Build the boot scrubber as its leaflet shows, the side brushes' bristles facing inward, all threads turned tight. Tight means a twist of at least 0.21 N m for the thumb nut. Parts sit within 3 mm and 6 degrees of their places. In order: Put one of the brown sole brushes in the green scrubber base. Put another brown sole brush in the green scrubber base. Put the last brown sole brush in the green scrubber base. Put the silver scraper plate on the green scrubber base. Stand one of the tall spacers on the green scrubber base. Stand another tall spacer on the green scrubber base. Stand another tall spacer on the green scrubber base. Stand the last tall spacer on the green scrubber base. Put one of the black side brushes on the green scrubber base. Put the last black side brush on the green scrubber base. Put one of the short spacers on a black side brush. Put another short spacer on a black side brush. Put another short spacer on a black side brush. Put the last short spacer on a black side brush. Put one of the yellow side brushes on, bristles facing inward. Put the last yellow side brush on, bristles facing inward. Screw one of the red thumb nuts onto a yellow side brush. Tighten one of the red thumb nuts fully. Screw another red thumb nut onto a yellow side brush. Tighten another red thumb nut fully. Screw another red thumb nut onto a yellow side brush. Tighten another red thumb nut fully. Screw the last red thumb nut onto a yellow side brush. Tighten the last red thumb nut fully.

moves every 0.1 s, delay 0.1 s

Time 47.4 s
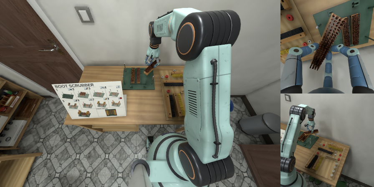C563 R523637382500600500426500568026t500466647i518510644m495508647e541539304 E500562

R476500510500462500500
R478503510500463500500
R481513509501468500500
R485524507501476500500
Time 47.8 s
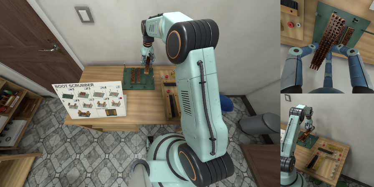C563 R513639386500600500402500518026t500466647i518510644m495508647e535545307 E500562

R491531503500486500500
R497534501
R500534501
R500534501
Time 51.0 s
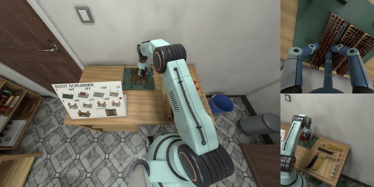C563 R507675389501600496400501509026t500466647i517509644m495508647e529569319 E500562

hold
hold
hold
R499499502494500497500
R498498503490500495500
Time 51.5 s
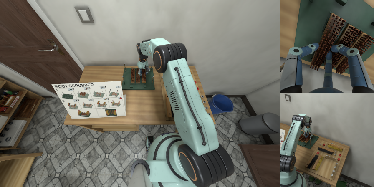C563 R507673389501600496400501509026t500466647i517509644m495508647e529568318 E500562

R498500502493500496500
hold
hold
hold
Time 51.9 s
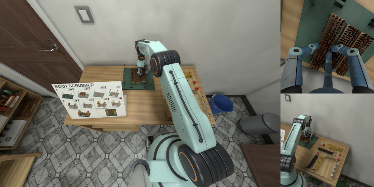C563 R507673389506599487401507508026t500466647i517510644m495508647e528578321 E500562

hold
hold
R499503499504499498500
R499506498508499496500
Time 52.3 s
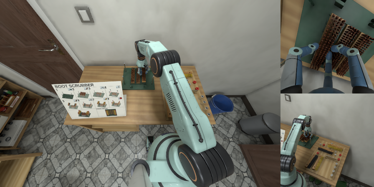C563 R507673389507599488401508508026t500466647i517510644m495508647e528577321 E500562

R499506498507499497500
R499505499
R500505500502500499500
R500506500
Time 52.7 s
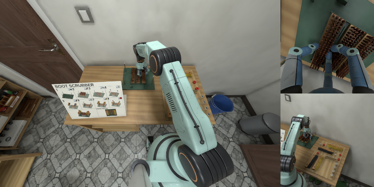C563 R506676389510599496401510508026t500466647i517508644m495508647e526573319 E500562

R499505500500500500500
hold
R500504500
hold
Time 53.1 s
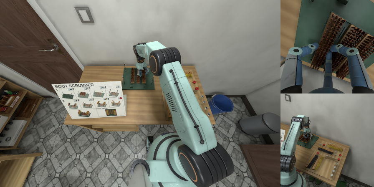C563 R506676389510599496401510507025t500466647i517507643m496508647e526573319 E500562

R500503500
R500497500
R499492500
R499492500
hold
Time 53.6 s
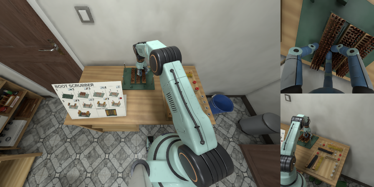C563 R506674389510599496401510508026t500466647i517509644m496508647e526572318 E500562

hold
hold
R500500498507500499500
R501500496514500498500
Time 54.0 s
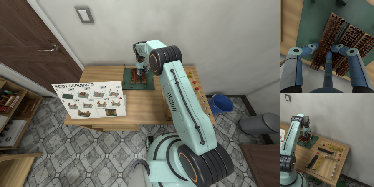C563 R507674389511599498401511508026t500466647i517509644m496508647e526571318 E500562

R500499494516499499500
R499499495514499499500
R500499497508500499500
R500500499503500500500
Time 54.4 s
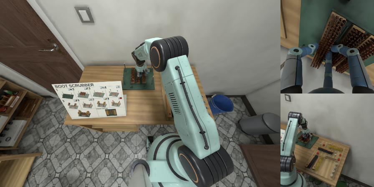C563 R507674388513597519401511509026t500466647i517509644m496508647e525559313 E500562

hold
hold
R499504504497500498500
R499507506495500497500
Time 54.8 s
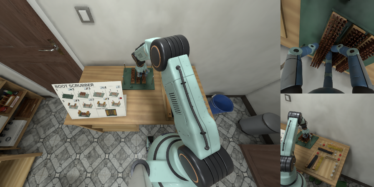C563 R507674388513597519401511509026t500466647i517509644m496508647e525558312 E500562

R499508505496500498500
R500510503498500498500
R500512502
R500513502
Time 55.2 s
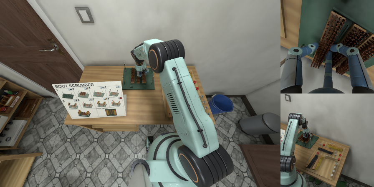C563 R506675389515598513401514508025t500466647i518506643m497508646e524563315 E500562

R500513502
hold
hold
hold
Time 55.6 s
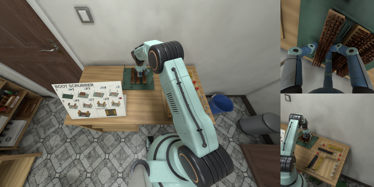C563 R506677389515598513401514508024t500465647i517507644m499507645e524565315 E500562

hold
hold
R500495500
R500489500
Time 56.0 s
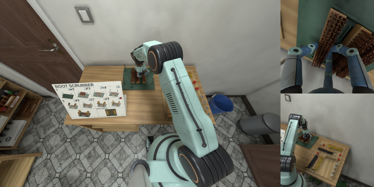C563 R506677389515598514401514508024t500465647i517508644m499507645e524565315 E500562

R500491500
hold
hold
R500499500500501504500
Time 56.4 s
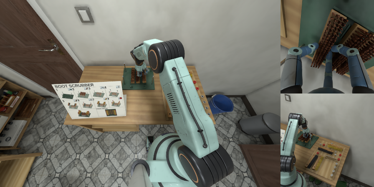C563 R506675389516598514401515508025t500465647i517509644m498507645e524563314 E500562

R501498500499501508500
R503498500499501509500
R503498500499501509500
R502498500498501509500
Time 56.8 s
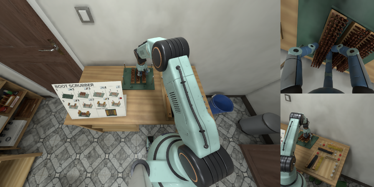C563 R507674389505599513401504510025t500465647i517509644m498507645e527561315 E500562

R502499500498501508500
R501499500
R500499500500500502500
hold
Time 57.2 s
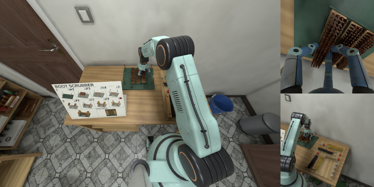C563 R507674389496599511401495511025t500465647i517509644m498507645e531560315 E500562

hold
R500505500
R500510500500500499500
R500510500
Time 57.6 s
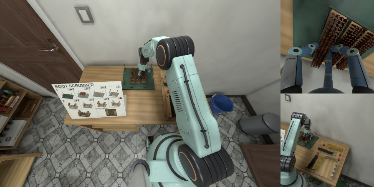C563 R507675389496599511401495511025t500465647i517509644m498507645e531560315 E500562

R500508499
R500509499
hold
hold
